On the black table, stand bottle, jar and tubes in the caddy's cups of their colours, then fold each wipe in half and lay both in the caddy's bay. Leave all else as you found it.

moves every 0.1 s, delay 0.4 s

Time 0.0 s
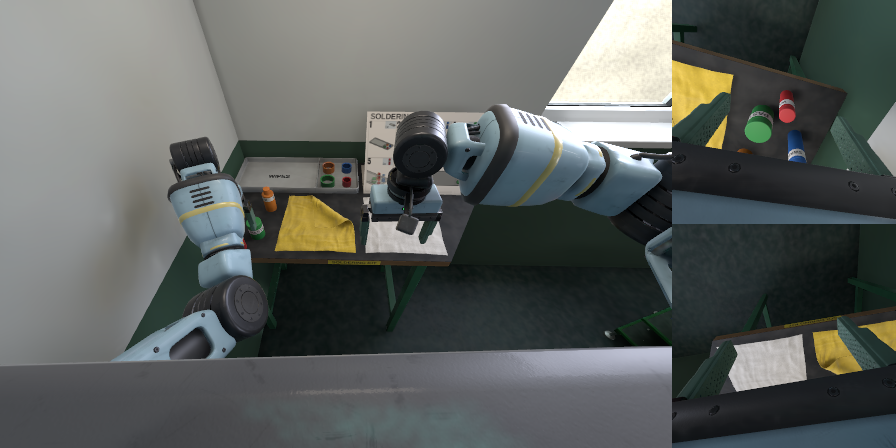C549 R526601324500600500400500498110e599550298 L427625353500600500400500498110e454596285

hold
B501499501
B503496503
B505492506
B508487510
B511483513
B514480515
B516477518
B518474521
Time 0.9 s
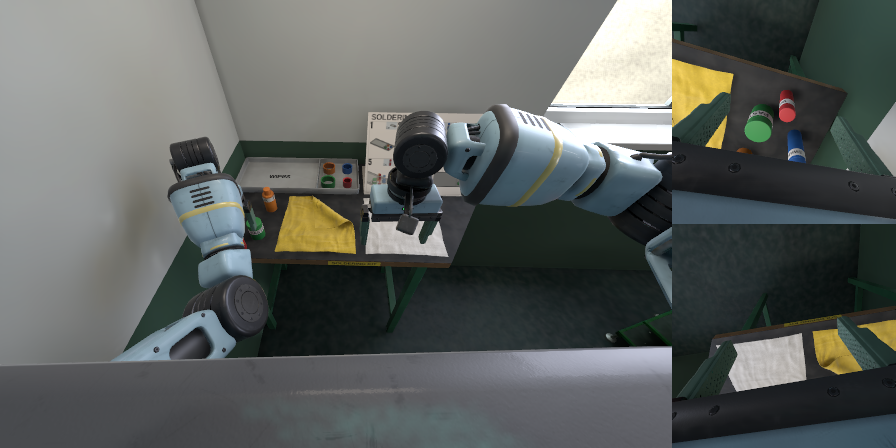C549 R526601324500600500400500498110e600550300 L427625353500600500400500498110e455596285

B520471523
B521469525
B523466526
B524465528
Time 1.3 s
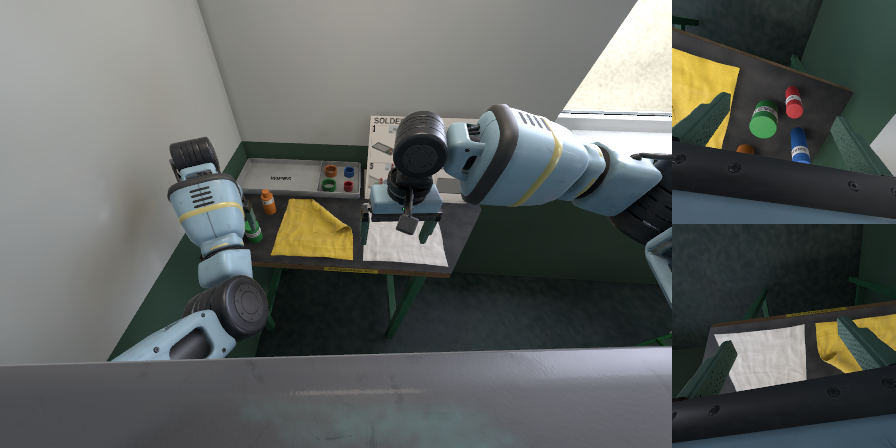C549 R526601324500600500400500498110e600550300 L427625353500600500400500498110e455596286

B525464528
B526463529
B526463529
B525463529
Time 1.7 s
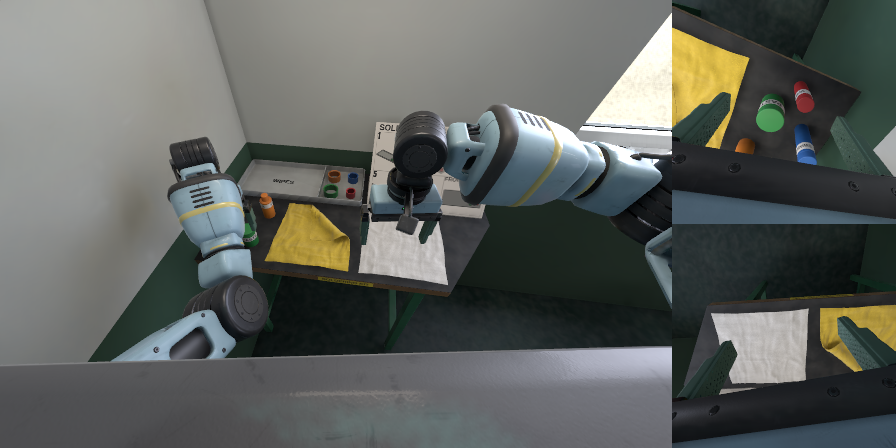C549 R526601324500600500400500498110e600550301 L427625353500600500400500498110e455597286

B525463529
B525464529
B524466527
B523468526
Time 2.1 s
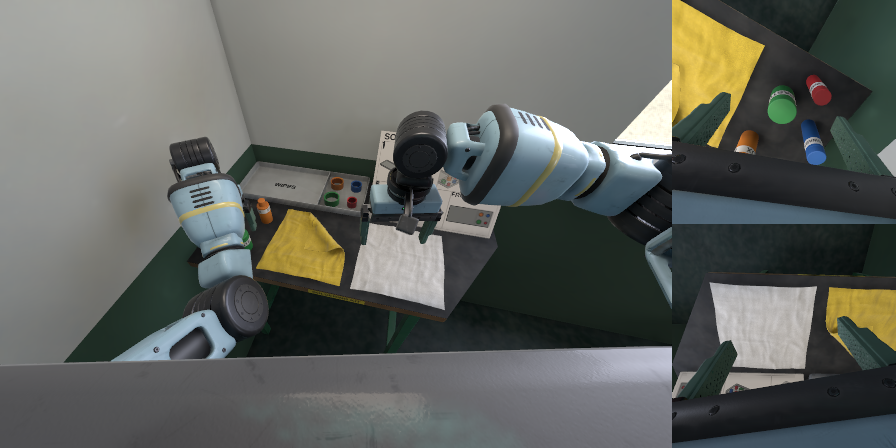C549 R526601324500600500400500498110e600550301 L427625353500600500400500498110e455596286

B521470524
B518473521
B516476519
B514479516
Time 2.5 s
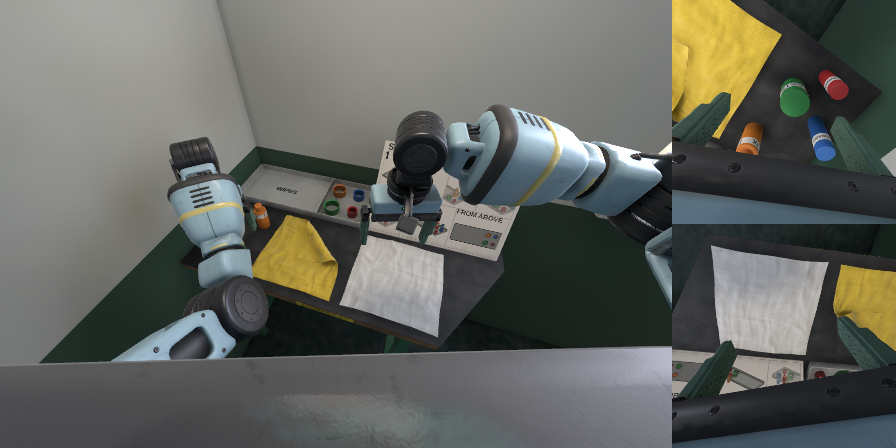C549 R526601324500600500400500498110e600550301 L427625353500600500400500498110e455596286

B512482514
B509486511
B506490508
B504495504
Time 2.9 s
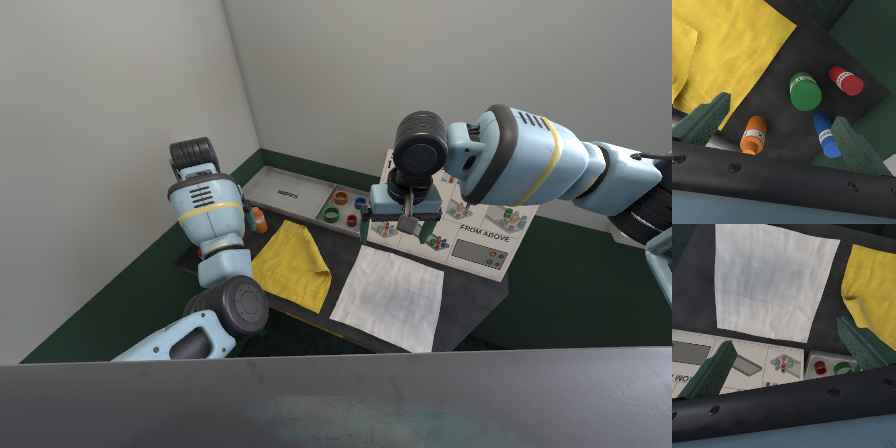C549 R526601324500600500400500498110e599550300 L427625353500600500400500498110e454596285

hold
hold
hold
hold
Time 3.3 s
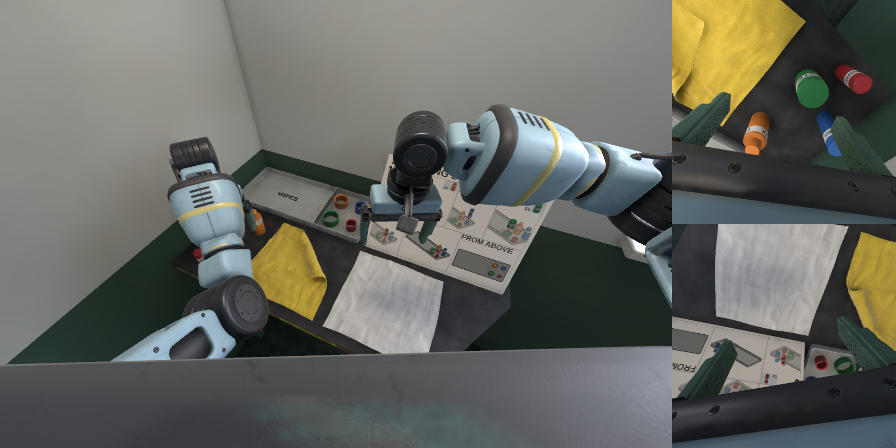C549 R526601324500600500400500498110e599550298 L427625352500600500400500498110e454596285

hold
hold
hold
hold
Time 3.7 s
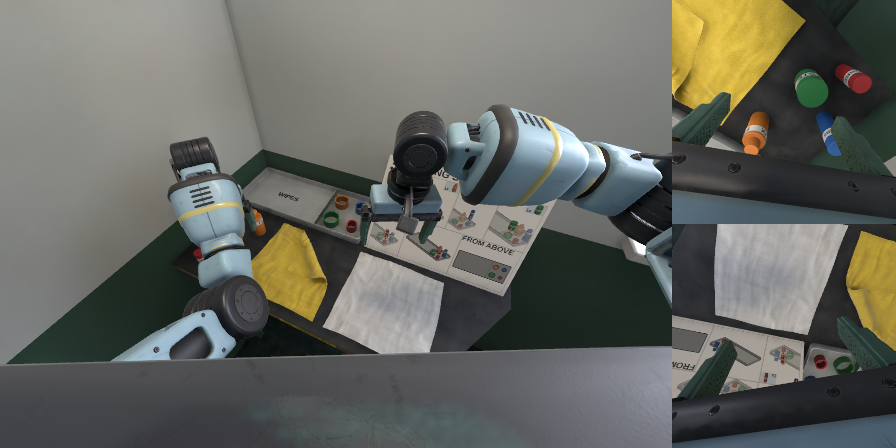C549 R526601324500600500400500498110e599550298 L427625353500600500400500498110e454596285

hold
R499500502501499501500
R496500506503499502500
R494499509505498503500
R492498512506497504500
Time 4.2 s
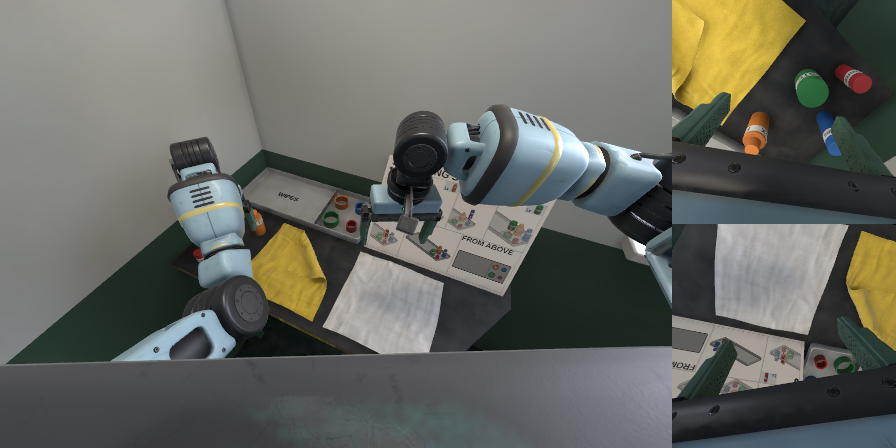C549 R526601324500600500400500498110e599550298 L427625353500600500400500498110e454596285

R490497515508496505500e501497499
R488496518511495507500e502496499
R486493522513493508500e503496499
R485491524514492508500e502498500
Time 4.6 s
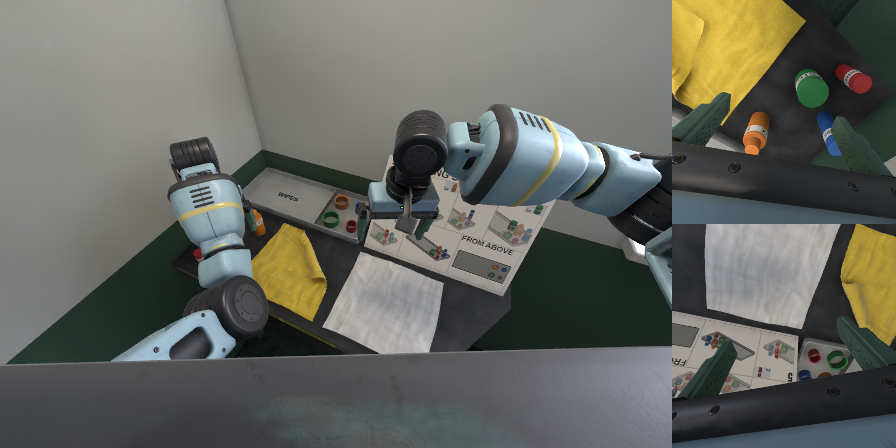C549 R524600328496600507400496495110e599550298 L427625353500600500400500498110e454596285

R483486526517491508500e502497499
R480483527519489509500e502497499
R479479528520488509500e502497499
R478475528522487508500e502497499
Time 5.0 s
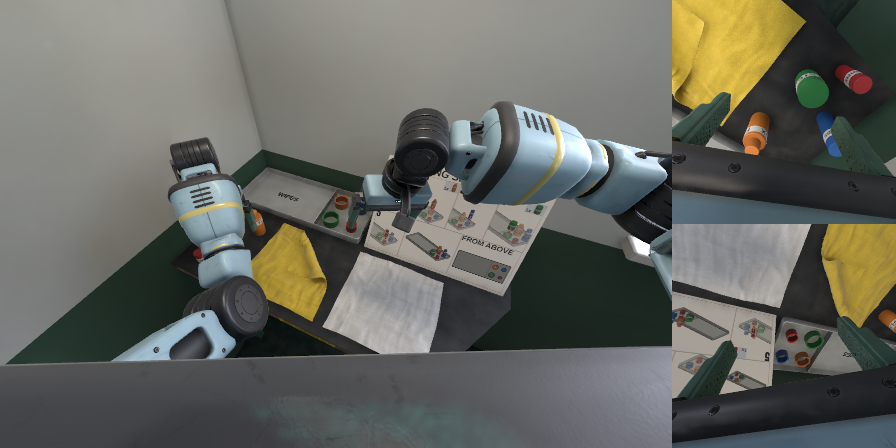C549 R518597337484596524402487483110e600549298 L427625352500600500400500498110e454597285

R477469527525485508500e503496498
R475465523527483508500e503496498
R474461519528481507500e503497498
R474457514530480505500e503497499
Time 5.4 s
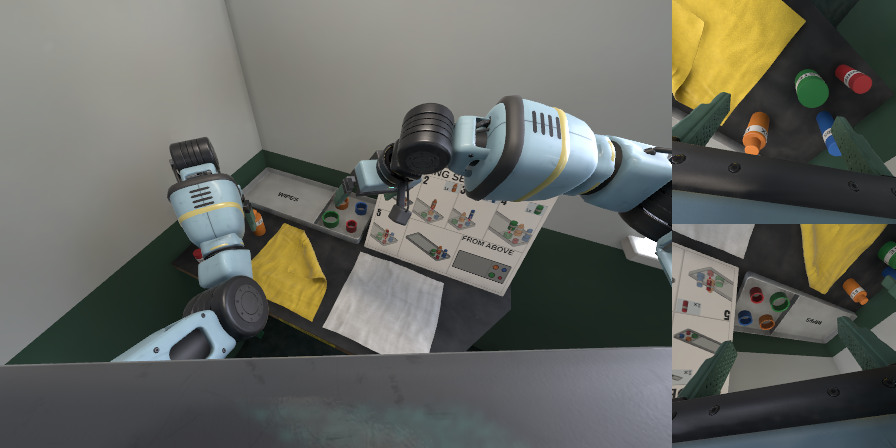C549 R509588349466582546409484462110e600547298 L427625352500600500400500498110e454596285

R475454508532480504500e503496498
R474453500534478503500e503496498
R475450492535477502500e504495498
R476456484535477501500e504497498
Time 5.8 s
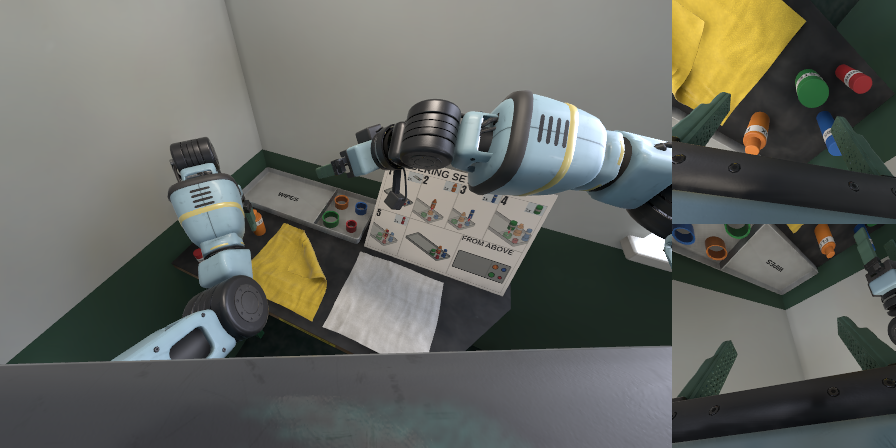C549 R498571358444554563425499434110e601545297 L427625353500600500400500498110e454596285

R477458475537476500500e503497498
R479461467538475498500
R483471461538475496500
R486478455538474496500
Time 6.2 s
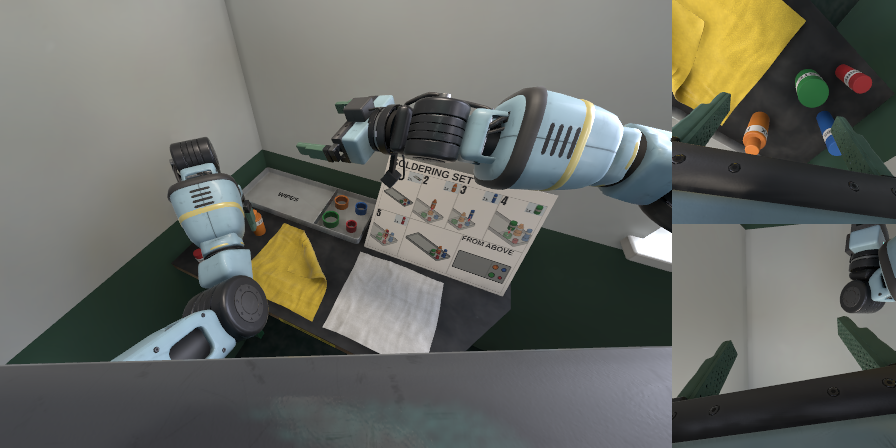C549 R487551355422520559450536421110e603543296 L427625352500600500400500498110e454597285

R489486451538474495500
R493493449539474494500
R496500448540474493500e500495500
R499508451540474491500e498495501
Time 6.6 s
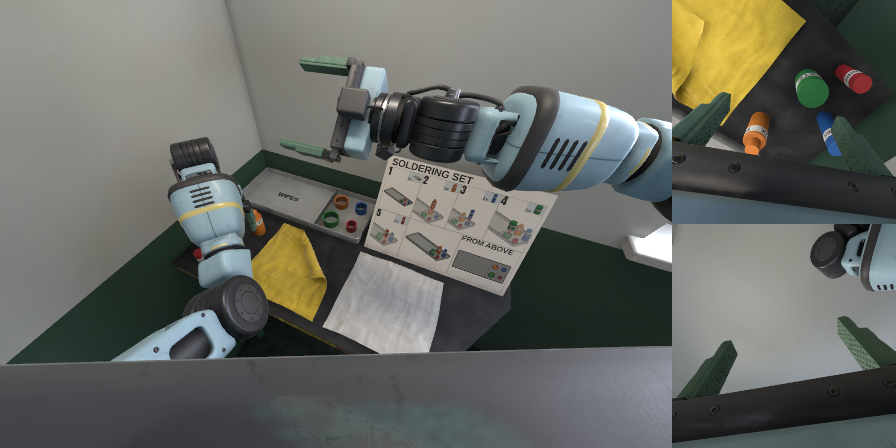C549 R479538338405498530480579442110e604541296 L427625353500600500400500498110e454596285

R504516455540474490500e497494501
R509522462539474489500e497492501
R514530469537474487500e496492502
R518534477535475486500e496492502
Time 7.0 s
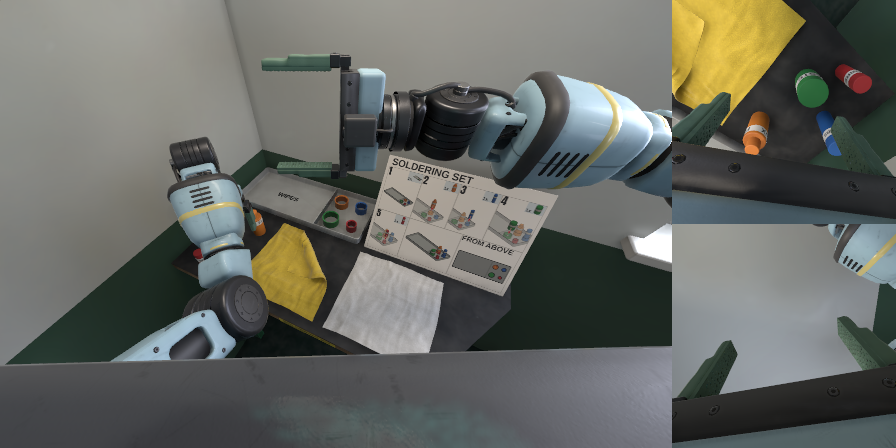C549 R477537316400504491504600495110e604539295 L427625352500600500400500498110e454597285

R522534485533477486500e496492501
R526534493531478485500e497493500
R529533500529479484500e497491500
R530530507526481483500e497492501
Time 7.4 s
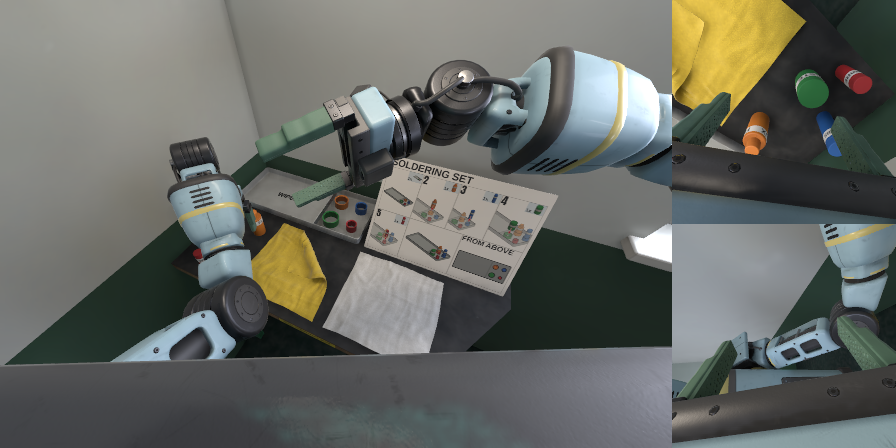C549 R482549302413535465512584554110e603535295 L427625352500600500400500498110e454597285

R531527511523483483500e497494501
R532522515522485483500e497494500
R531517517520486483500e497493500
R530514518517488484500e497494501
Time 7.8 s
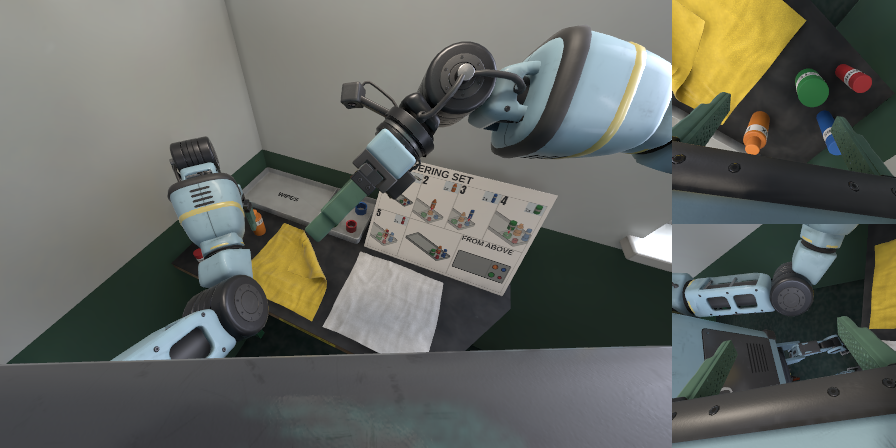C549 R494564302437569465506550587110e602532296 L427625353500600500400500498110e454597285

R528510518515490485500e498495501
R526506518513491486500e498495500
R523503516512493487500e497495500
R520502514510494489500e498496500
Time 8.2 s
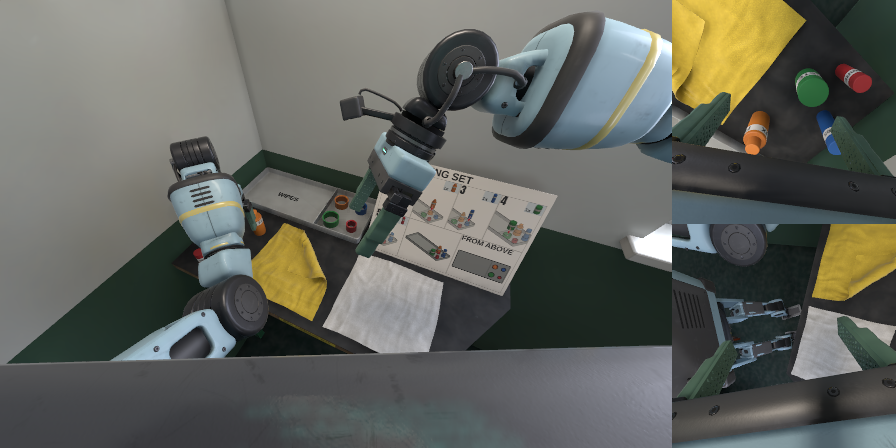C549 R508572309463590478495522598110e601530296 L427625353500600500400500498110e454597285

R517501512507495490500e498498501
R513499510506497492500e498498501
R510499508505498494500
R507499504503498496500
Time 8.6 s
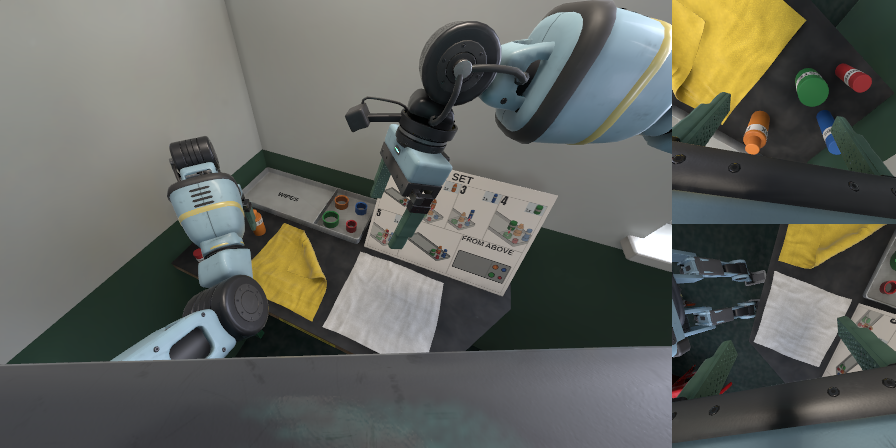C549 R518574316483598492486505599110e601528296 L427625353500600500400500498110e454596285

R504499502
hold
hold
hold
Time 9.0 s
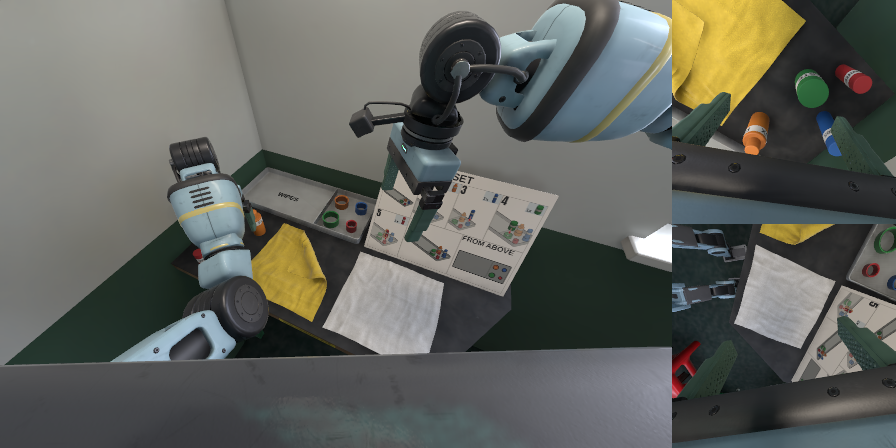C549 R523573319492600499483500598110e600527296 L427624352500600500400500498110e454597285

hold
L500499501
L500496503501500500500
L501492507503499501500
L501487512505499501500e496497502
L503481516507499502500e494496504
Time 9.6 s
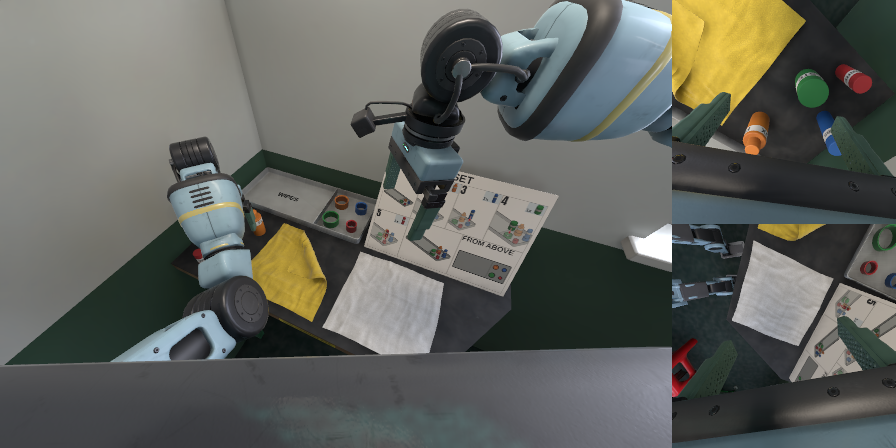C549 R523573319493600499482500598110e600527295 L427624352500600500400500498110e454596285

L503476519509499502500e494494505
L505473522510499501500e494493507
L507467525512498502500e492492508
L509463527513498502500e492491509
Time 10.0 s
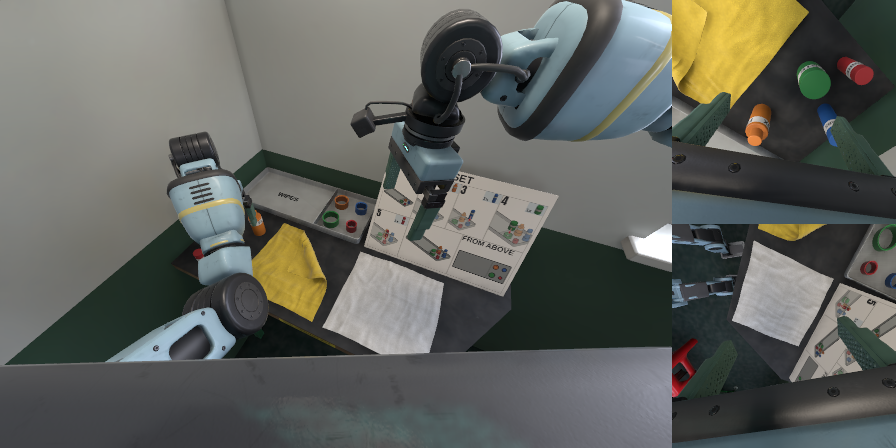C549 R523573319493600499482500598110e600527296 L427620356498600506400498497110e453595286

L511458527514499501500e491489510
L514454527516499501500e490488510
L518450526516499500500e489486510
L522449524516500499500e488485510
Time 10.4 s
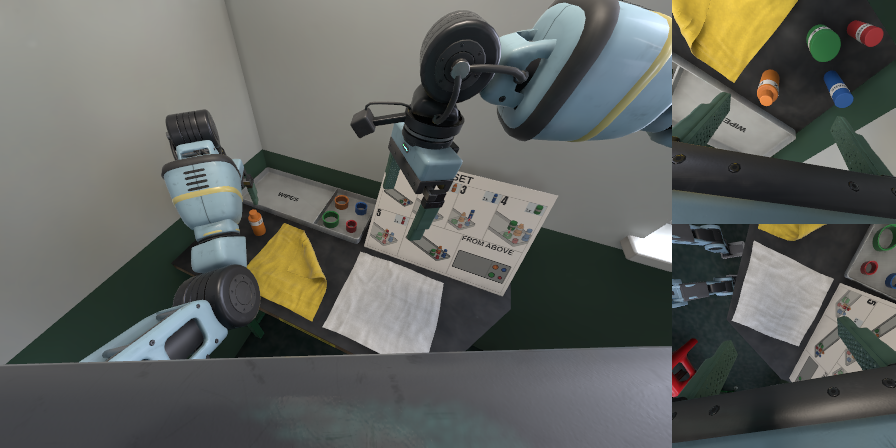C549 R523574320493600499482500598110e600527296 L430607366495597522400496494110e450591290

L525449521516501499500e487484510
L529448518516501499500e487483510
L532450515515502498500e486482510
L535454511514503497500e485482510
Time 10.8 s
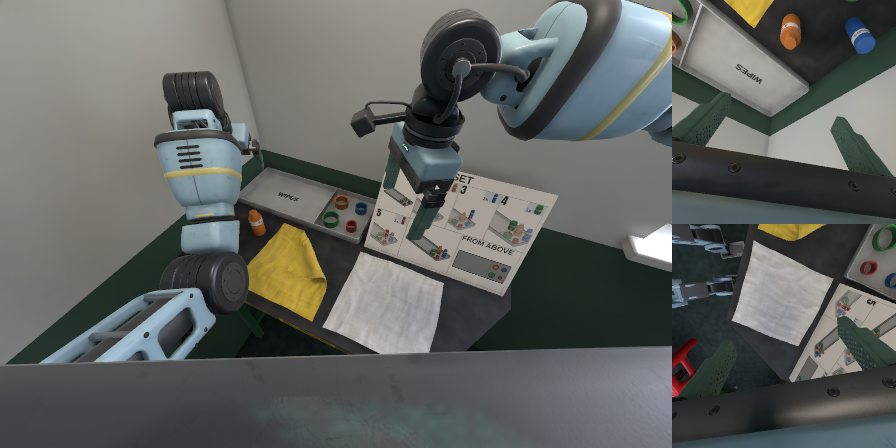C549 R523573320493600499482500598110e600527296 L437586378494590543400497492110e445585295

L536458507513503496500e484480509
L538462503511503496500e483479508
L538469500509503496500e483478508
L537478497507504495500e483478507
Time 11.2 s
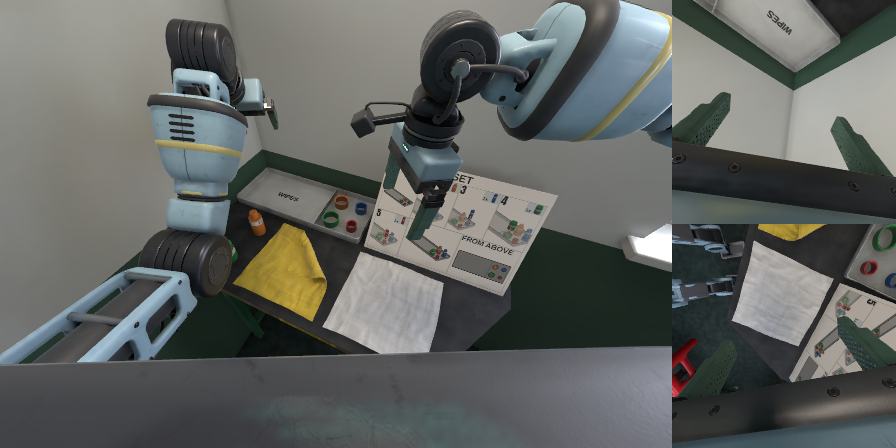C549 R523574320493600499482500598110e600527296 L450565385496578563400501493110e439577299

L534485494504504495500e482478505
L531492492502502495500e482476504
L526502491499501495500e481477503
L521508491497500495500e481476502
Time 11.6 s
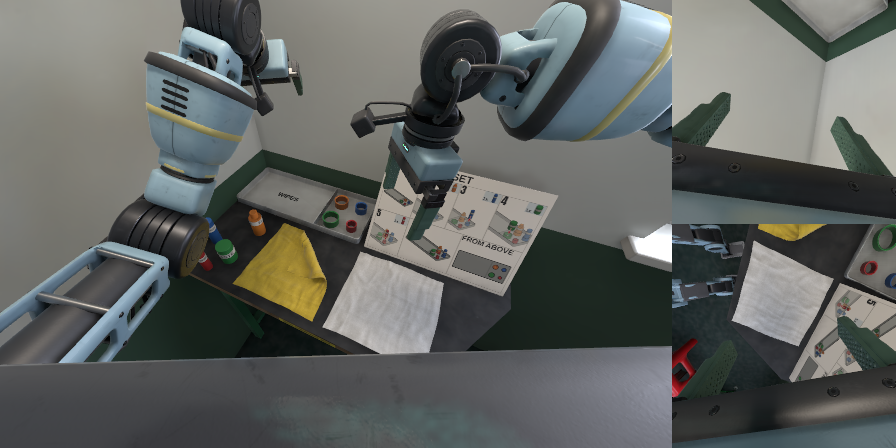C549 R523574319493600499482500598110e600527296 L467550386503567574400507498110e432567303

L514513491496499496500e481477501
L507515491495498497500e481476500
L500515492496497500500e481476499
L494514494497497502500e481475498
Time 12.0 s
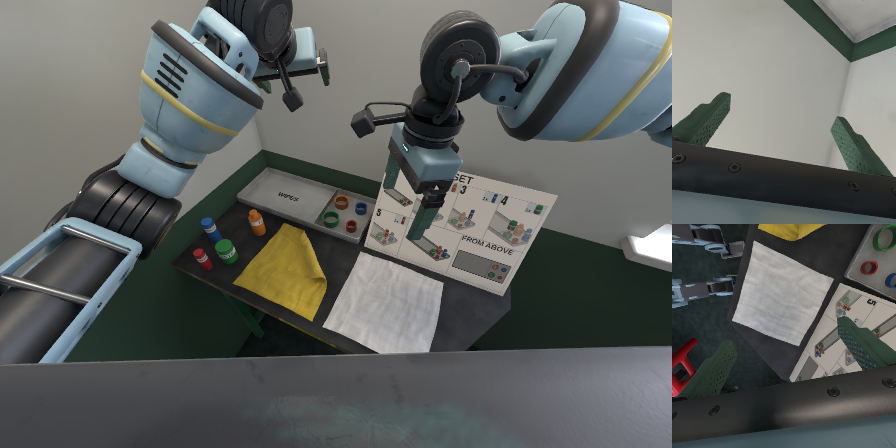C549 R523574320493600499482500598110e600527296 L479548383510565575401514500110e424557304

L488515495497497504500e481476496
L483514495497497505500e482476495
L480515495498496505500e482477493
L476517495497495504500e483479493
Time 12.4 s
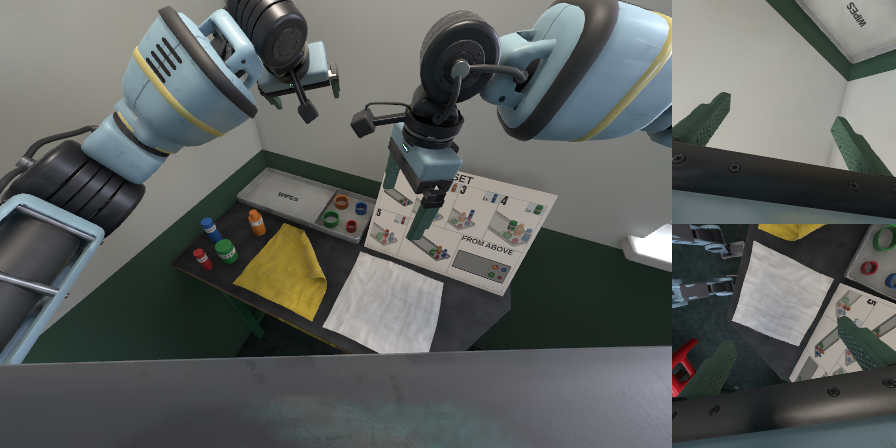C549 R523573320493600499482500598110e600527296 L482554379508569572401516496110e416547304

L473516496496495503500e483479492
L471517496496494503500e484481492
L470516495496493503500e486482492
L469516495496493502500e487485492
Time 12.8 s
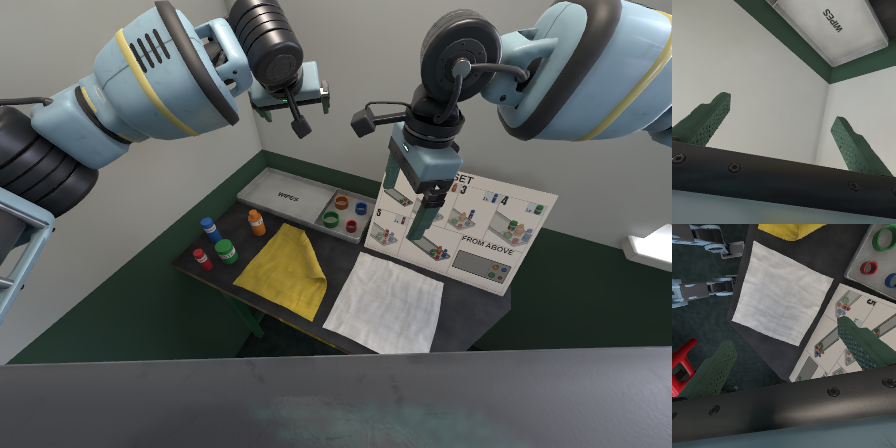C549 R523573320493600499482500598110e600527296 L474561377499572569401509489110e408537301

L470514495496493502500e487486491
L470513494496493501500e488486491
L472513494496493501500e489488492
L475510494497493500500e491490493
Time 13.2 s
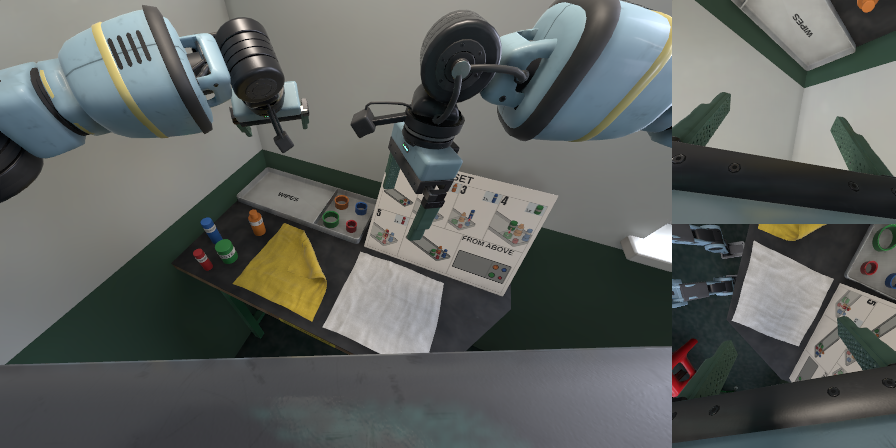C549 R523573319493600499482500598110e600527296 L461568375489576565402504479110e401529298

L478509494497494500500e492492493
L480506495498495500500e492493493
L483507495498495500500e494495495
L487507496498496500500e496496497
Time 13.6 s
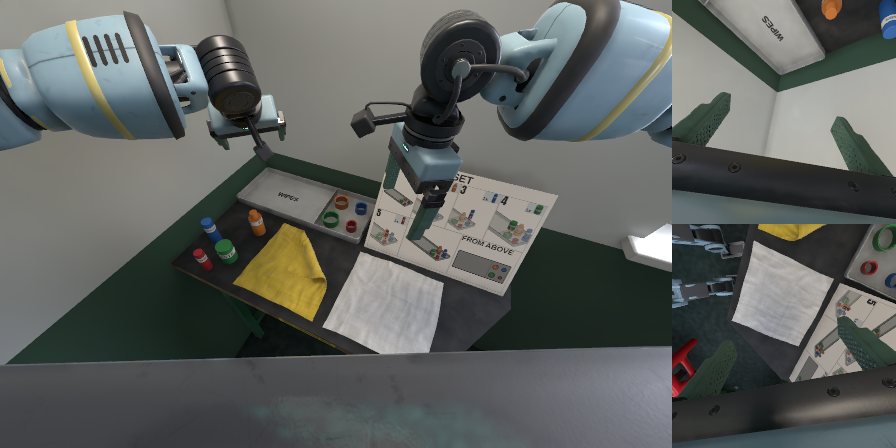C549 R523573319493600499482500598110e600527296 L449574373482579559405501469110e397524294

L491503498499497500500e497496497
L495502498
L498500499
hold
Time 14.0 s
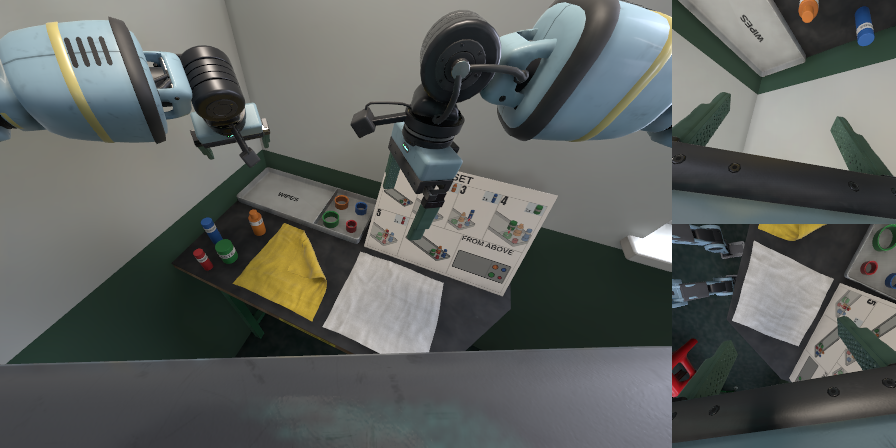C549 R523574319493600499482500598110e600527296 L440577370478581555408501462110e394521292

hold
hold
R500504500e499508504 L500505500499500500500e499508502
R500511501499500499500e499520509 L500513500e494525508
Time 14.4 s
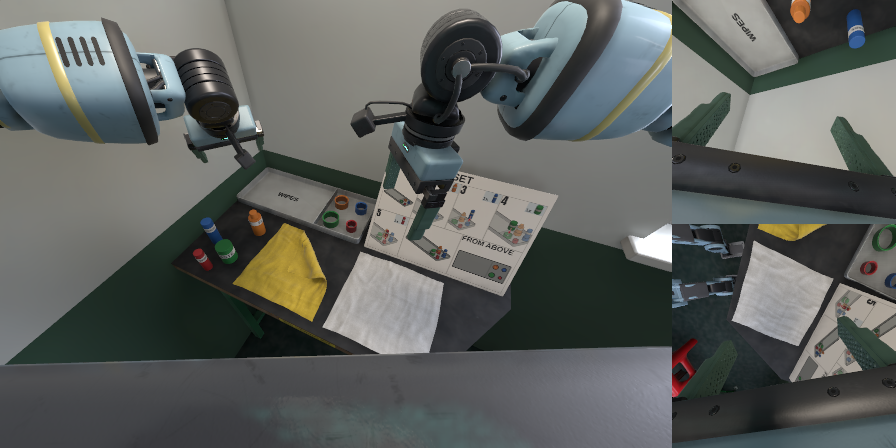C549 R523573319493600499482500598110e600527296 L438578370477581554408500460110e393521291

R500519502498500499500e500532514 L500522501498500500500e490541512
R499522501e501538516 L499525502e489548513
R500523500e501540515 L500524501500500500500e489549512
R500525500e501541514 L500526499e491550511
R500522499e500536512 L500521499e493545509
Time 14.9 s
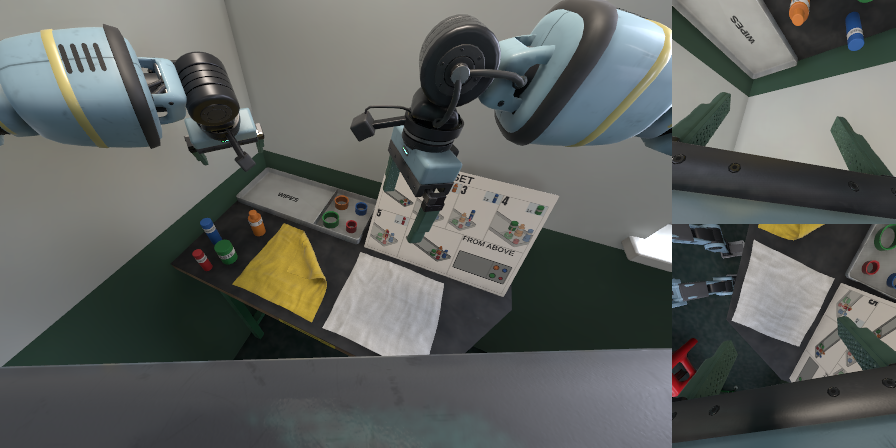C549 R523575317493600497482501598110e600533297 L438580367477582553408500460110e391529292

R500518500e499531510 L500517500e495538507
R500518500e499529509 L500517500e497535507
R500520500e499530509 L500519500e498536507
R500520499e498530508 L500518500e498536506
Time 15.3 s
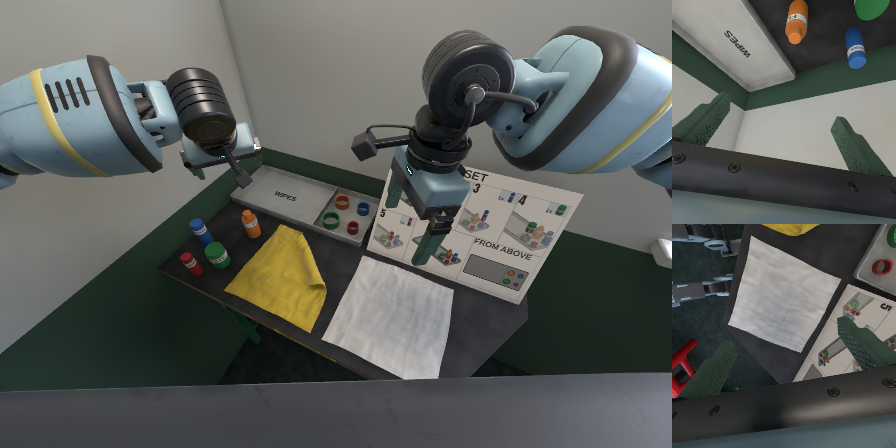C549 R523576308493600497482502598110e601540293 L439582358477582552408499460110e387539287

R499519500e498529507 L500517500501500500500e499535505
R500517500e498526506 L500516500e500531504
R500516500501500500500e499524505 L500517500e500529504
R500516500e499524505 L500516501e501530504
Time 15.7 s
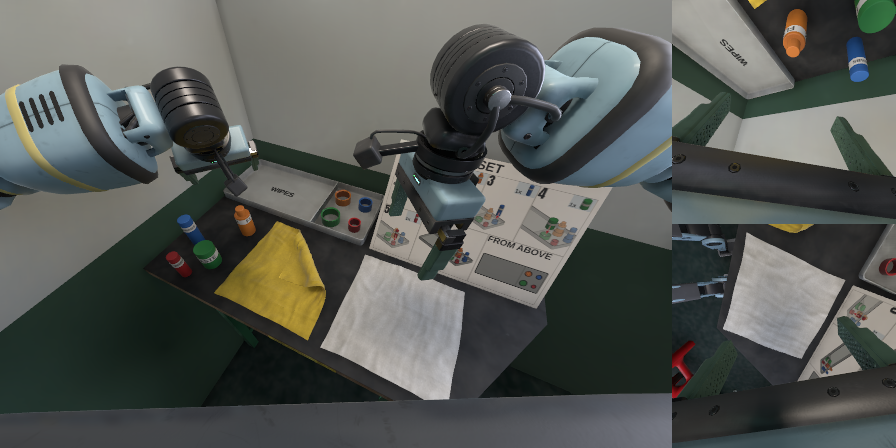C549 R524573301493600497482502598110e600542290 L439578351477582552408499460110e386544283

R500517500e498525505 L500516500e501531504
R500519500e498526505 L501518500501500500500e502533504
R500519499e497527505 L501518500e502535504
R500518499e496528505 L500518500e504537504
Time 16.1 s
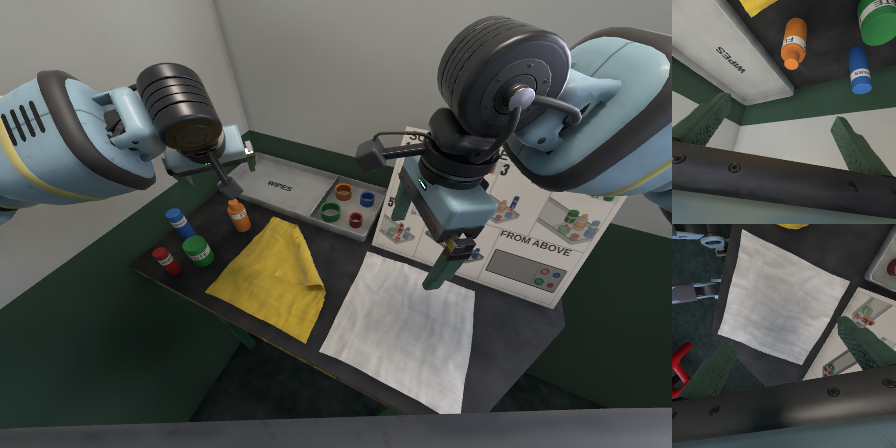C549 R524571298493600498482501598110e600543289 L439576348477582552408500460110e386548281

R500515500501500500500e496526505 L500514500e505535504
R500511501e496520504 L500510500e506531504
R500505500e497512503 L500504500501500500500e507522503
Re498505501 Le504511501
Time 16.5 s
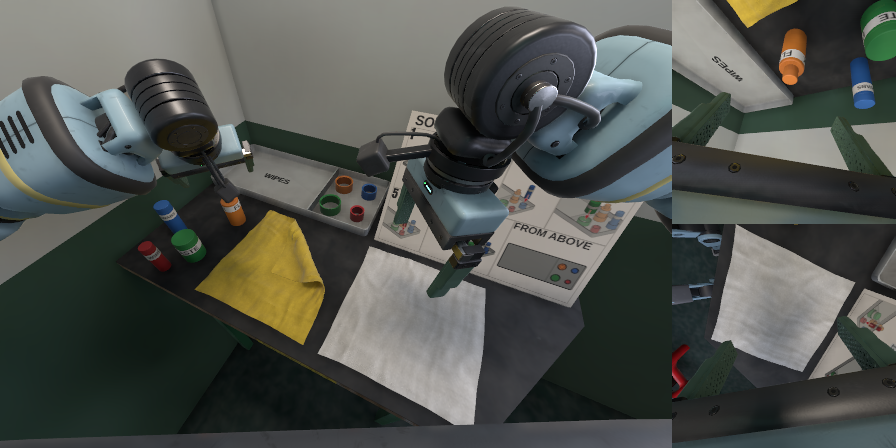C549 R524569294493600498482501598110e599545288 L439574345477581553408500460110e387553280

hold
R500501500
hold
R500501500500500500460 L500501500500500500460
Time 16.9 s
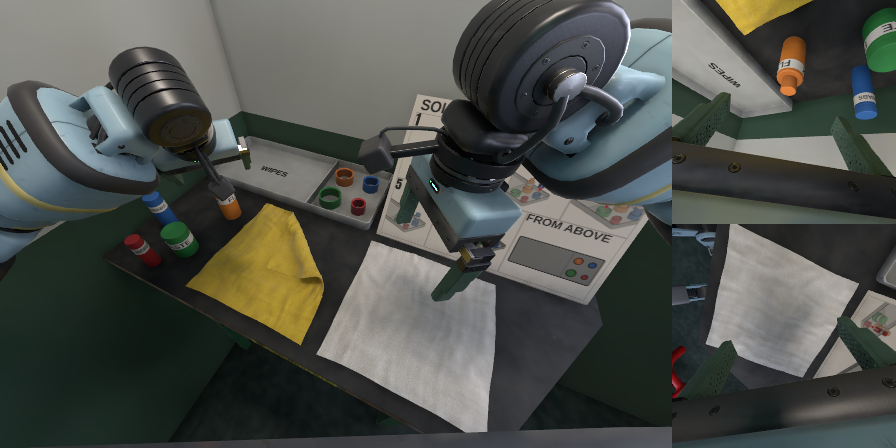C549 R524567293493600499482500598110e597545288 L439571343477581554408500460110e390557280

R500506500500500500460e505498498 L500502500500497500460
R500513500500500500460e507496497 L501505501500494500460e504497503
R500515500500500500460e507496496 L503508502500490500473e507493506
R500514500500500500460e506498497 L504509502500487500500e510491508
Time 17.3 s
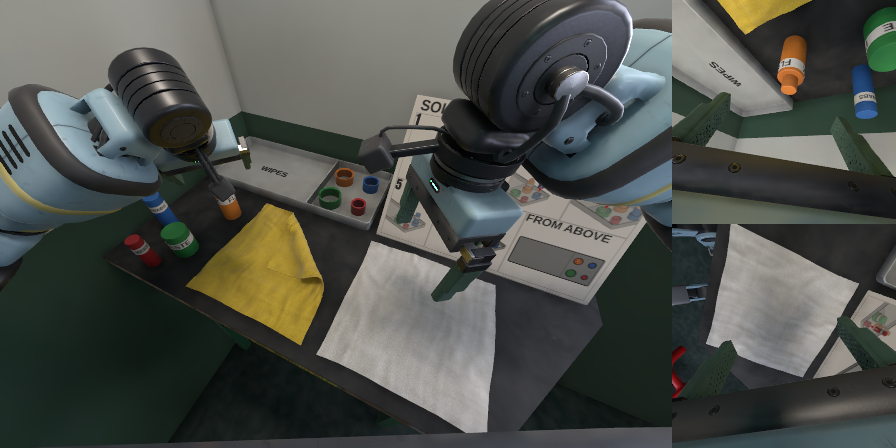C549 R524567293493600499482500598110e597546288 L439571343477581554408500460108e390557280

R500510500500500500473e504500498 L504510502500486501500e512491509
L503510502500486501500e511490508
L503508502500488500500e511492507
L501506501500492500500e506494504
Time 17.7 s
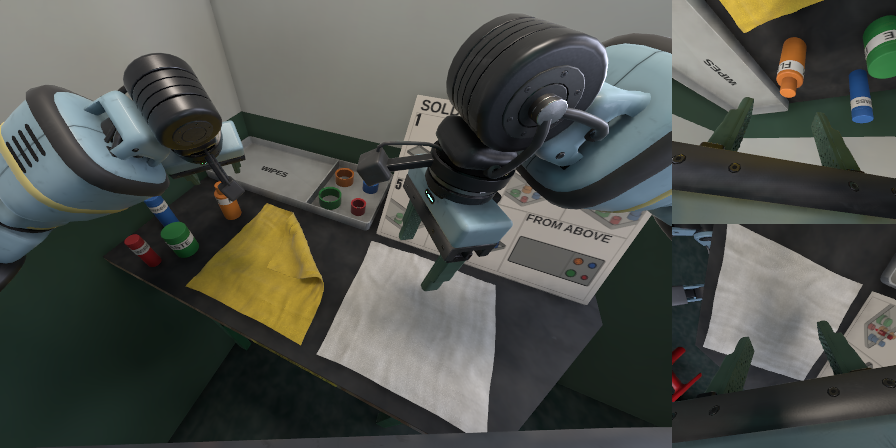C549 R524572293493600499482500598056e600544286 L440574344471581551414500450059e393555282

L501504501500496500500
hold
L500500500
hold
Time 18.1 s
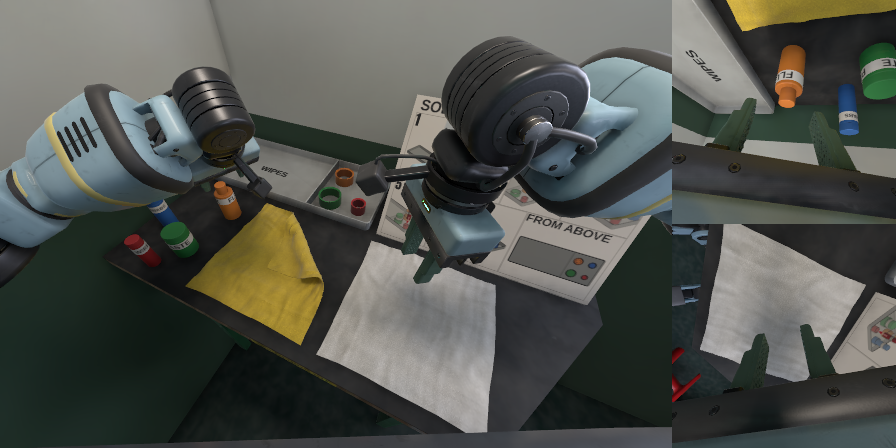C549 R524574293493600499482500598036e600544286 L441578344461581544425500434059e397552285

hold
L498506502e497496499
L495512505e495494498
L491518508e493493497
L490524510e493496497
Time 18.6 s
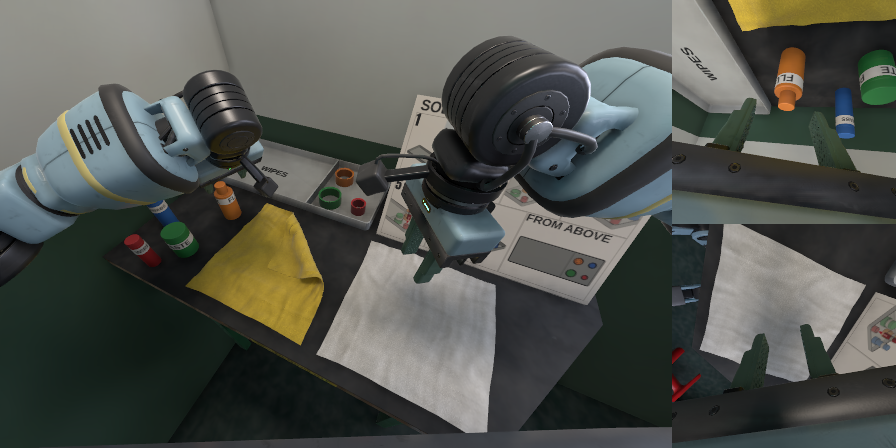C549 R524574293493600499482500598036e600544286 L441578345460581544426500433059e397551285

L489526511e495503497
L489525510
L491521508
L493517506
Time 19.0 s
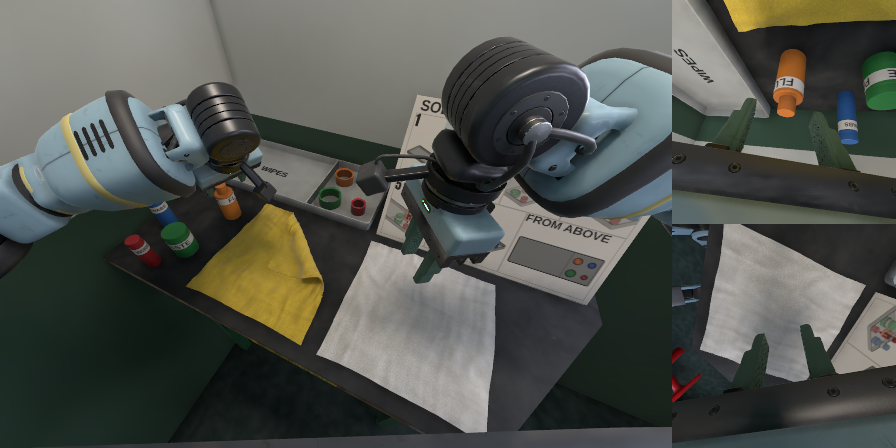C549 R524574293493600499482500598036e600544286 L438584347460581544426500433059e395549284

L497509504
hold
L500501500
L500500500500500500474
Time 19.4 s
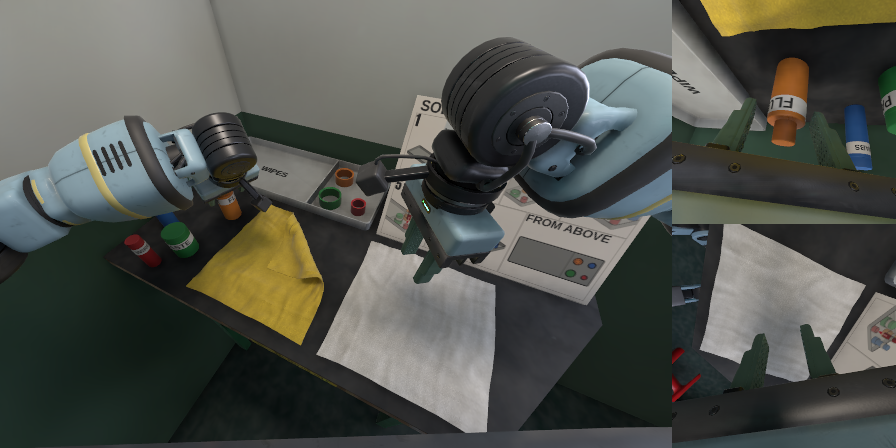C549 R524574293493600499482500598036e600544286 L434594351460581544426500433059e393553283

L500500500
hold
hold
hold
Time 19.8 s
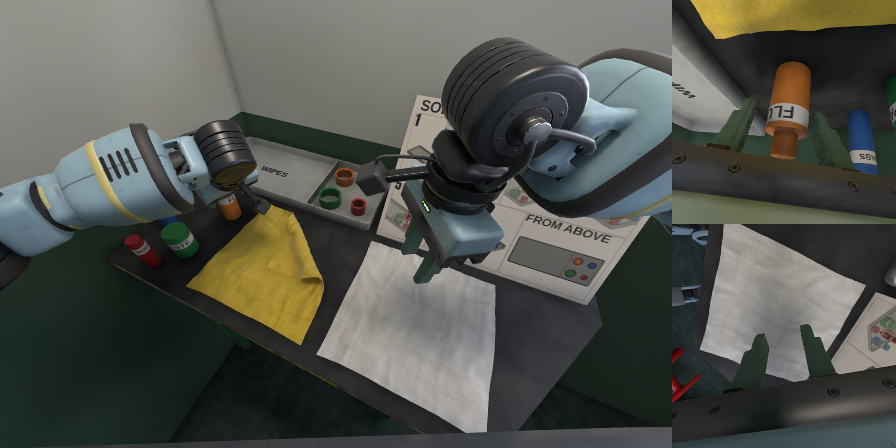C549 R524574293493600499482500598036e600544286 L433596352460581544426500433052e393553283

L500491500500500500492
L500480500
L504467502500501499500
L509459504499504500504e505478505
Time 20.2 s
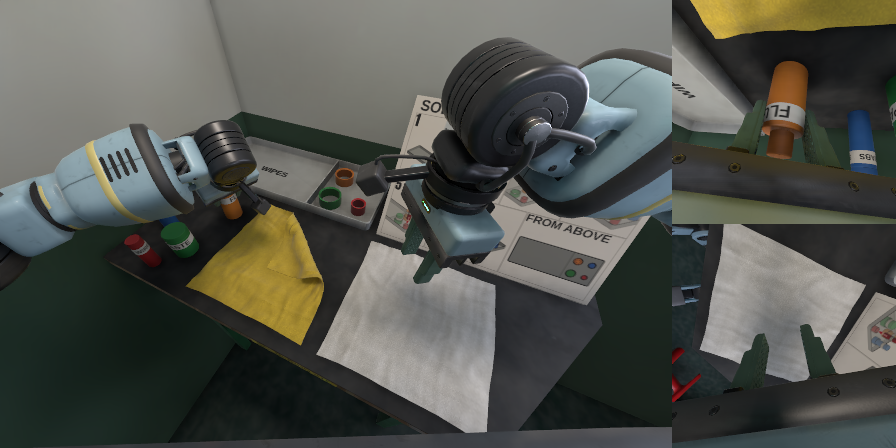C549 R524574293493600499482500598036e600544286 L433596352460581544426500433038e393553283

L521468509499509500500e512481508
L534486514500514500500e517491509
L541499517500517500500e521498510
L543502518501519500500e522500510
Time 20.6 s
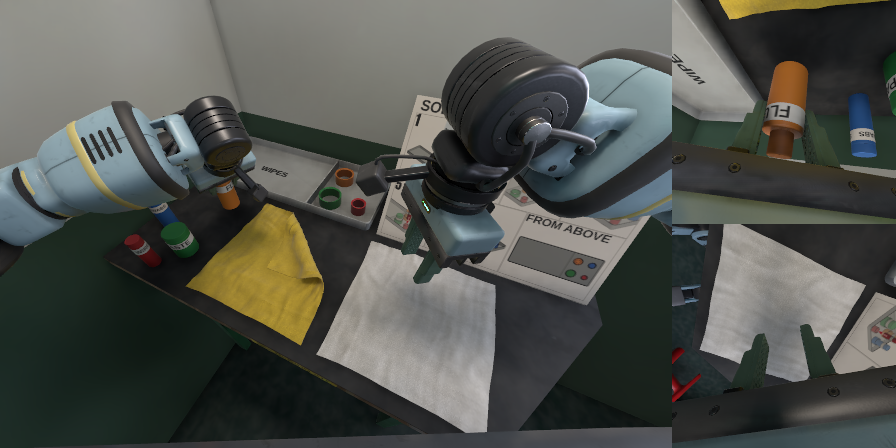C549 R524574293493600499482500598036e600544286 L435583353462581544424500435037e395547284

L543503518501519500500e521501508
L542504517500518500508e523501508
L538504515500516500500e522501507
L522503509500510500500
